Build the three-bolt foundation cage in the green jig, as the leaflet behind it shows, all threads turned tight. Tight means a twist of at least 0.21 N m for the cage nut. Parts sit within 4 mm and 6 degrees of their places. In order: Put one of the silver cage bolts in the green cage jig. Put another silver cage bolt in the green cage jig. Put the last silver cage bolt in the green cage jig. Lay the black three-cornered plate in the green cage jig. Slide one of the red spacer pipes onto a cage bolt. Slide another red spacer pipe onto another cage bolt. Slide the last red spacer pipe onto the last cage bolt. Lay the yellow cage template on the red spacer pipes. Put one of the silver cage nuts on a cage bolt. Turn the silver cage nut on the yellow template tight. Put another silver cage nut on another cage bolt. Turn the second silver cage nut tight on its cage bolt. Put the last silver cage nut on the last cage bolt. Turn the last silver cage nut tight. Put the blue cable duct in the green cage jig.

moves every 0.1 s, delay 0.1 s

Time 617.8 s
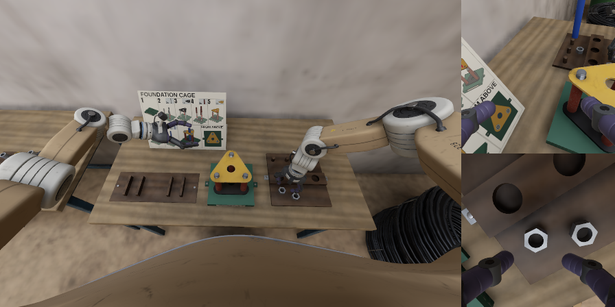C558 R564678319500600500581500442046t500468646i500531647e595565303 L463633354580550532537500407083t500550646i500450646e408579280 E495557

R519499489500505500500 B499505525
R520499489500505500500 B499504525
R521499489500505500500 B499504525
R520499488500505500500 B499505525
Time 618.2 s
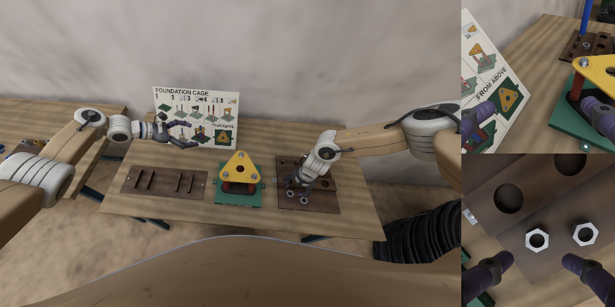C558 R572678315500600500577500436046t500468646i500531647e603564300 L463633354580550532537500407083t500550646i500450646e408579281 E495557

R519499487500505500500 B499505525
R518498488500505500500 B499504524
R517498488500504500500 B499504523
R517499488500504500500 B499504521
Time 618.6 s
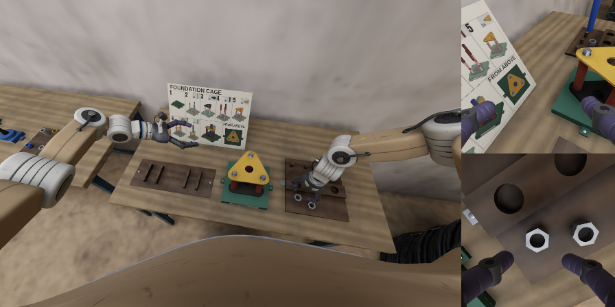C558 R580678310500600500572500431046t500468646i500531647e610563296 L463633354580550532537500407083t500550646i500450646e408579281 E495557

R515499488500504500500 B499504521
R513499489500504500500 B499504519
R512498490500503500500 B499504518
R511498492500503500500 B500503515
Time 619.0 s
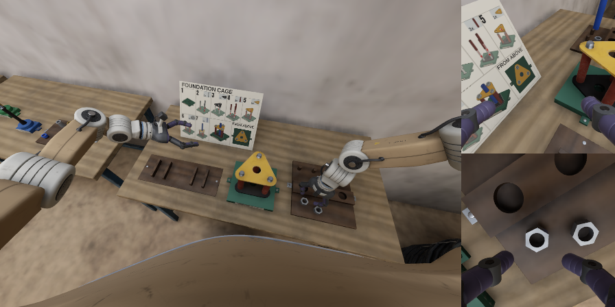C558 R585678306500600500568499427046t500468646i500531647e615562292 L463633354580550532537500407083t500550646i500450646e408579281 E495557

R509499493500503500500 B500502513
R508499493 B500502511
R506499494500502500500 B499502510
R504498495 B499501507
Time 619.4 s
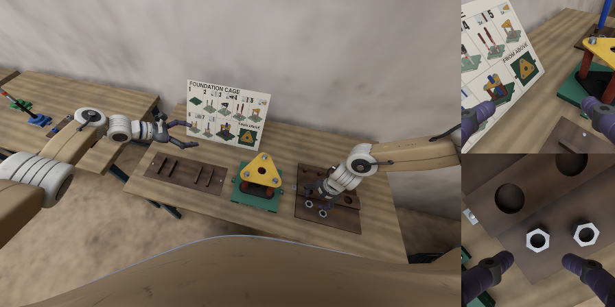C558 R589678304500600499566499425046t500468646i500531647e618562290 L463633354580550532537500407083t500550646i500450646e408579281 E495557

R502498496 B500501504
hold
hold
R500499499
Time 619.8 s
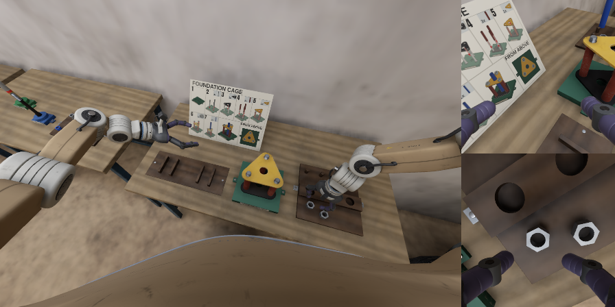C558 R590678303500600499565499424046t500468646i500531647e618562290 L463633354580550532537500407083t500550646i500450646e408579281 E495557

hold
hold
hold
hold
R499508500
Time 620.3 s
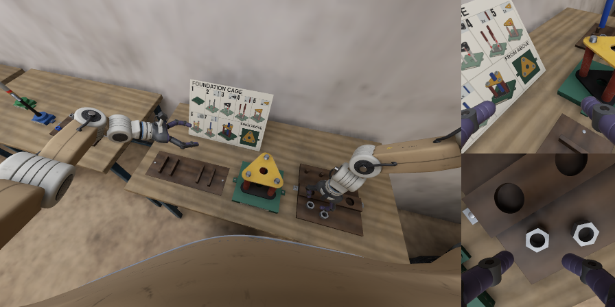C558 R590678303500600499565499424046t500468646i500531647e618562290 L463633354580550532537500407083t500550646i500450646e408579281 E495557

R500517500e494517497
R500521500501500500500
R500519499
R499515499
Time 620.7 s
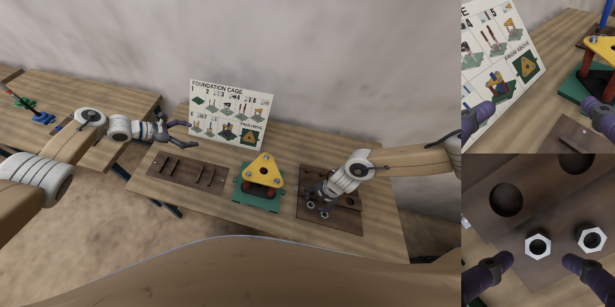C558 R590685303500600500565500424046t500468646i500531647e616568288 L463632354580550532537500407083t500550646i500450646e408579281 E495557

R499511499
R500509499
R500509499
R500505499
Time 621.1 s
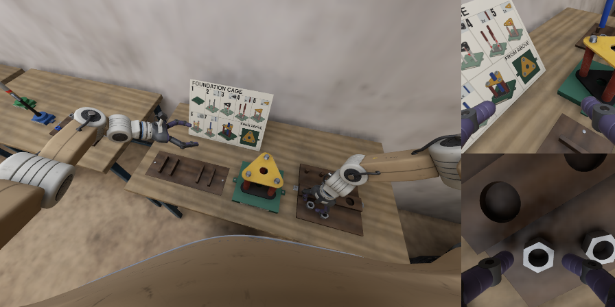C558 R590690303500600500565500424046t500468646i500531647e613572288 L463632354580550532537500407083t500550646i500450646e408579281 E495557

hold
hold
Rt500505500i500494500
Rt500511500i500488500
Rt500508500i500492500
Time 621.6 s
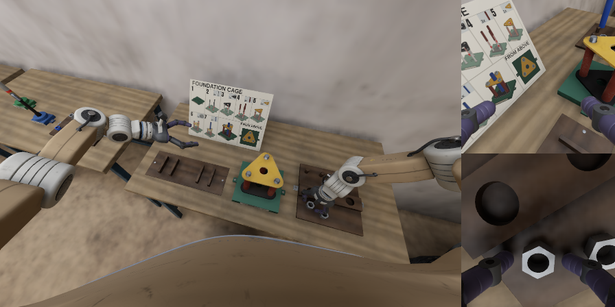C558 R590691303500600500565500424041t500471646i500528647e613572288 L463632354580550532537500407083t500550646i500450646e408579281 E495557

Rt500507499i500488497
Rt500503500i500497500
Rt500508498i500487496
Rt500518494i500475490
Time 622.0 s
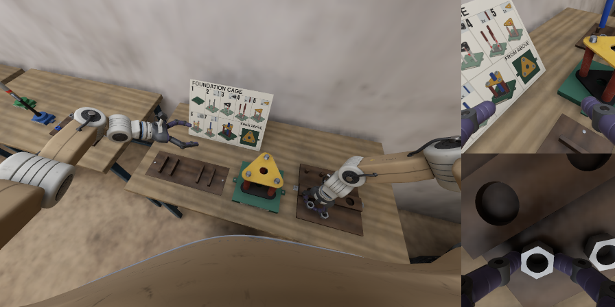C558 R590691303500600500565500424027t500478646i500521646e613572288 L463632354580550532537500407083t500550646i500450646e408579281 E495557

Rt500523490i500466483
Rt500520491i500471486
Rt500519493i500473488
Rt500516494i500475490
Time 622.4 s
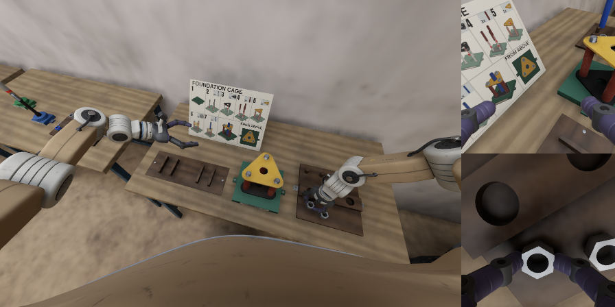C558 R590691303500600500565500424024t500479645i500520646e613572288 L463632354580550532537500407083t500550646i500450646e408579281 E495557

Ri500477491
Rt500515495i500478492
R499497499t500513495i500479492
R499486500i500480493
R497473501500498500500t500512496i500481493
R491462507500492500500i500482493
R484455512500486500500
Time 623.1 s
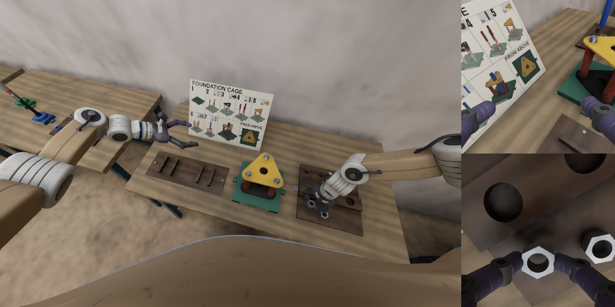C558 R589684304500600500567500426024t500479646i500520646e616566289 L463632354580550532537500407083t500550646i500450646e408579281 E495557

R479452516500482500500t500511496
R476450518499480500500i500483494
R475450518499479500500
R474449519499478500500
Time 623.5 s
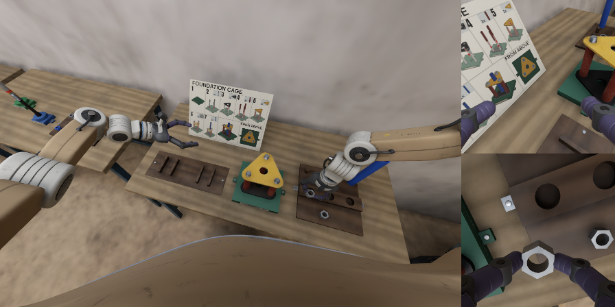C558 R580665311499600500584501446024t500479646i500520646e616554295 L463632354580550532537500407083t500550646i500450646e408579281 E495557

R472453521500476499500e478470522
R468458524500473499500
R462468529500468500500
R458479533499464500500
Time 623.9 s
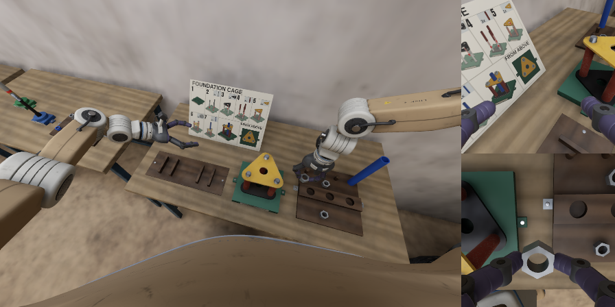C558 R570649319500600501596500473024t500479646i500520646e609546301 L463633354580550532537500407083t500550646i500450646e408579281 E495557

R456489534499462500500
R455495534500461500500
R459500531501464500500
R463503528501468500500
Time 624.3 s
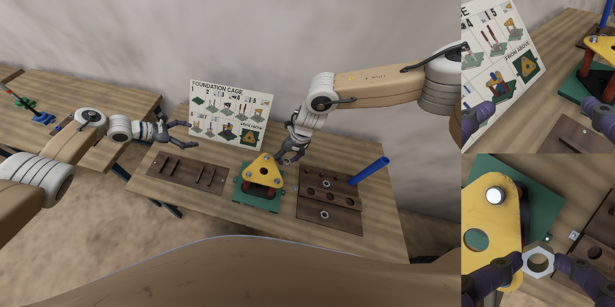C558 R550644335500600499594501533024t500479646i500520646e584542310 L463633354580550532537500407083t500550646i500450646e408579280 E495557

R473507520501476500500
R482509513501484501500
R492506505501492501500
R499501500
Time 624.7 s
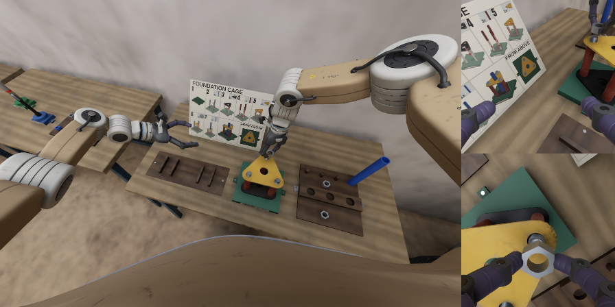C558 R540647343500600499580501560024t500479646i500520646e572545311 L464633354580550532537500407083t500550646i500450646e408579280 E495557

R501499499
R501499499501500500500
hold
R501500497
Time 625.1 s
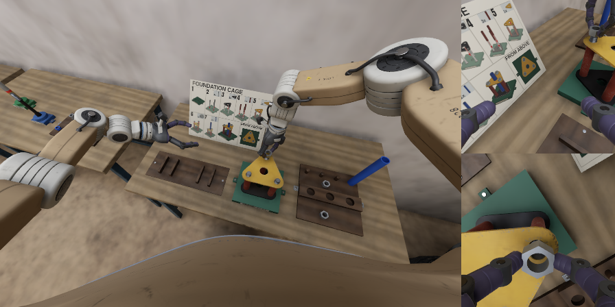C558 R540648343500600500579500561024t500479646i500520646e572545311 L463633354580550532537500407083t500550646i500450646e408579280 E495557

R502501497501500500500
R502502497
R502503498
R501503498
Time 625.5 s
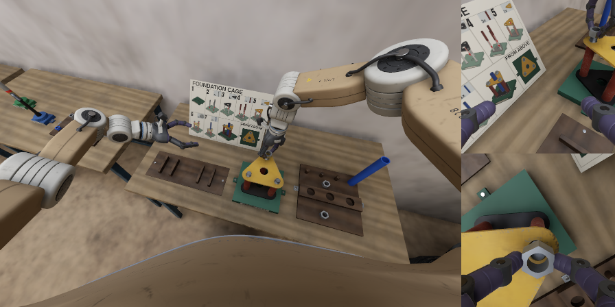C558 R540649343500600501579500561024t500479646i500520646e572546311 L463633354580550532537500407083t500550646i500450646e408579280 E495557

R501503498
R501503498
R501502499
R501498498
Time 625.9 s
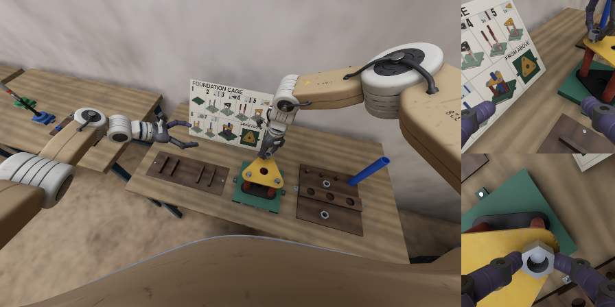C558 R540650343500600501579500561024t500479646i500520646e572547311 L464633354580550532537500407083t500550646i500450646e408579280 E495557

hold
hold
hold
hold
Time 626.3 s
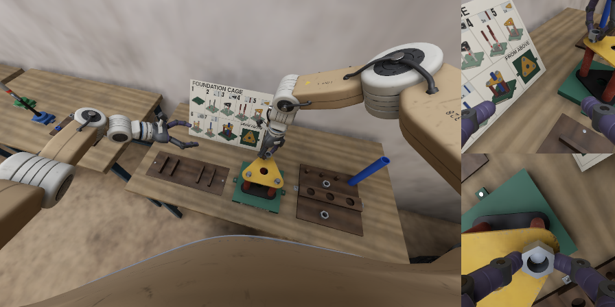C558 R540650343500600501579500561025t500479645i500520646e572546311 L464633354580550532537500407083t500550646i500450646e408579280 E495557

hold
R501499499500508500500
R501499499500518500500t500510497i500484495
R500499498500533500500i500485495
R500499498500547500500t500509497i500486495
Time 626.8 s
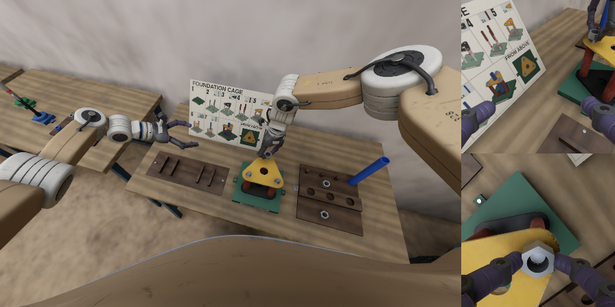C558 R540650343500600501592500539025t500479646i500520647e572548311 L463633354580550532537500407083t500550646i500450646e408579280 E495557

R500499498500554500500i500487495
R500499499500555500500t500508498i500488496
R501499499500554500500
R501499498500556500500i500487496
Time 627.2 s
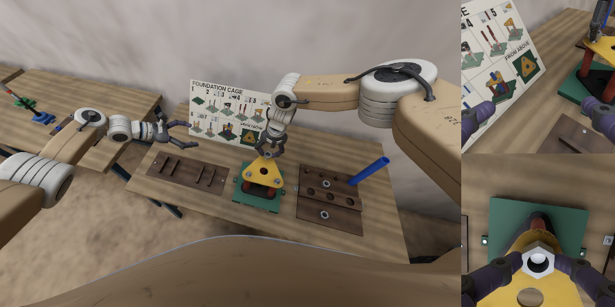C558 R540650343500600500593500463025t500479646i500521646e573553310 L463633354580550532537500407083t500550646i500450646e408579280 E495557

R501499498500555500500
R501499498500556500500
R501499498500556500500i500488496
R501499499501556500500t500507498i500489497
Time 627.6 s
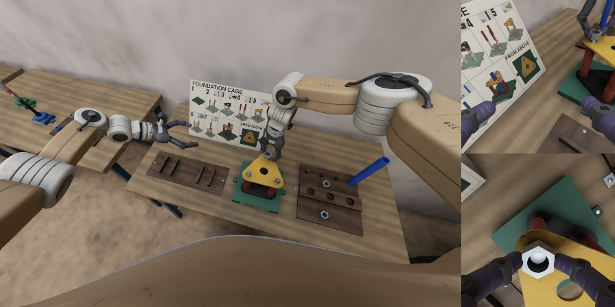C558 R540650343500600500548500412025t500479646i500521647e574556309 L463633354580550532537500407083t500550646i500450646e408579280 E495557

R501499498501555500500
R501499498500556500500t500506498i500490497
R501500498500555501500
R501500498500555501500i500491497e496503500
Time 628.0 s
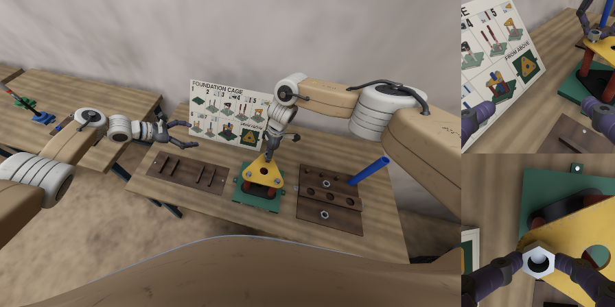C558 R540651343500600500462500407025t500479646i500521647e575561308 L463633354580550532537500407083t500550646i500450646e408579280 E495557

R501499498500556500500t500505498
R501499498500556500500t500506498i500490497e495499501
R500499498500555500500t500507498i500487496
R501499498500556500500t500510497i500485495e495499501
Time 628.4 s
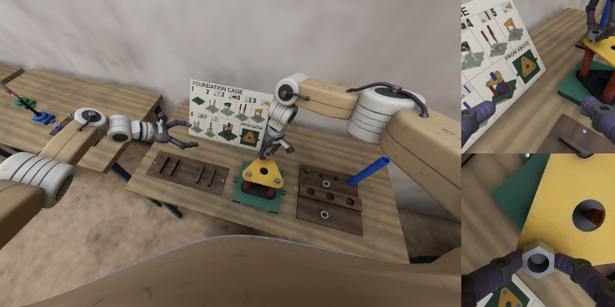C558 R540651343500600500407500462025t500479646i500521646e574561308 L464633354580550532537500407083t500550646i500450646e408579280 E495557

R501499498500556500500i500484495
R501499498501556500500e498499500
R501499498501556500500i500485495e497498501
R501499498500556500500
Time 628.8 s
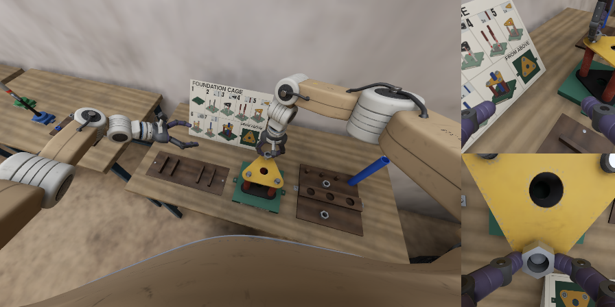C558 R540651343501600500408500539025t500479646i500520646e574561308 L463633354580550532537500407083t500550646i500450646e408579280 E495557

R501499498500557501500t500509497i500486496e496500501
R501499498500556501500
R501499498501556500500i500487496e497500500
R501499498500555500500t500508497i500488496e496499500
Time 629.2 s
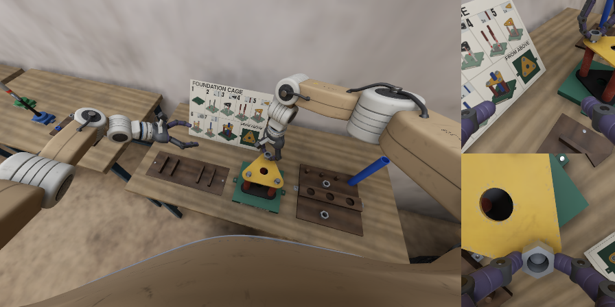C558 R540651343500600500464500593025t500479646i500520647e574562308 L463633354580550532537500407083t500550646i500450646e408579280 E495557

R500499498500556500500
R501499498500553500500i500489497
R501499498501542500500i500488496
R501499498501529500500t500509497i500487496
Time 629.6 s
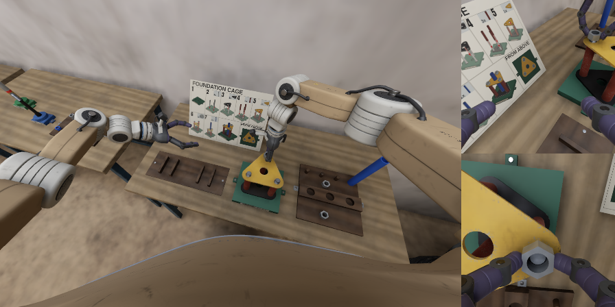C558 R540651343501600500535500594025t500478646i500520647e574563307 L463633354580550532537500407083t500550646i500450646e408579280 E495557

R500499498500514500500
R500499498500505500500t500510497i500486496
hold
hold
